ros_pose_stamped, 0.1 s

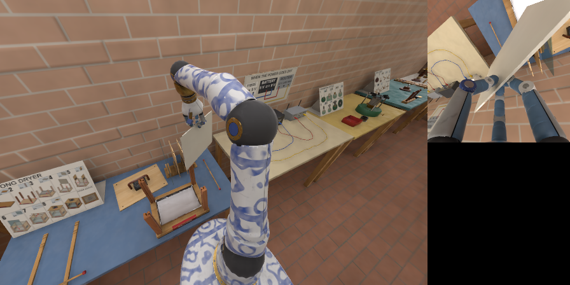R 540 -79 1229, 14 -20 -97, 85 53 1, 0, tips 0 -9 146, 5 5 146, -5 5 145. Base. Camera 14 112 1617, 66 -35 -67, -47 -88 0
pose: {position: {x: 0.5405, y: -0.0790, z: 1.2289}, orientation: {x: 0.480, y: 0.869, z: -0.054, w: 0.111}}
gripper: {position: 0.0000}
thumb: {thumb_x: 0.0000, thumb_y: -0.0085, thumb_z: 0.1458}
index: {index_x: 0.0048, index_y: 0.0049, index_z: 0.1457}
middle: {middle_x: -0.0050, middle_y: 0.0051, middle_z: 0.1447}
base: {forward: 0.0000, left: 0.0000, turn_left: 0.000}

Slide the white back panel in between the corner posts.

pose: {position: {x: 0.5385, y: -0.0176, z: 1.2326}, orientation: {x: 0.554, y: 0.824, z: -0.063, w: 0.101}}
gripper: {position: 0.0369}
thumb: {thumb_x: 0.0000, thumb_y: 0.0195, thumb_z: 0.1248}
index: {index_x: -0.0262, index_y: -0.0157, index_z: 0.1138}
middle: {middle_x: 0.0256, middle_y: -0.0142, middle_z: 0.1149}
base: {forward: 0.0000, left: -0.0001, turn_left: 0.000}
